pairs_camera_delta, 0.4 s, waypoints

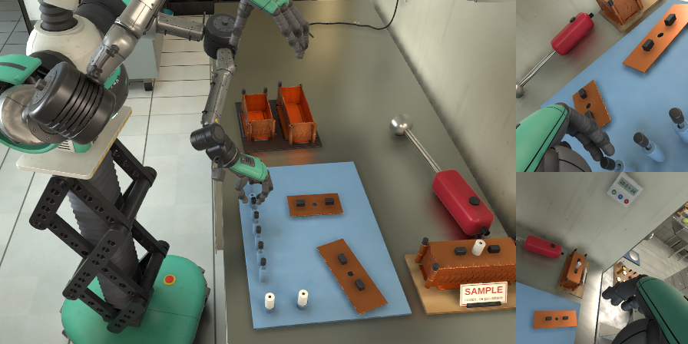R 16 -226 851, -1 73 68, 98 13 -12, 96, tips 15 -12 123, 21 106 124, 4 106 125, -13 107 122, -28 104 102. L -13 67 1250, -1 73 68, -99 6 -9, 20, tips 15 -27 124, 23 -60 126, 6 -63 125, -10 -40 66, -21 -39 60. Base. Camera 990, 1 -73 -68

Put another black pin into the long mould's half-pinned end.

R: position x=+0 y=+0 z=+0 | L: position x=-1 y=+1 z=+1 grip=-13 thumb thumb_x=-1 thumb_y=-6 thumb_z=+0 index index_x=+0 index_y=+9 index_z=+0 middle middle_x=+0 middle_y=+8 middle_z=+0 ring ring_x=+0 ring_y=+0 ring_z=+0 little little_x=+0 little_y=+0 little_z=+0 | base forward=+0 left=+0 turn_left=+0.0
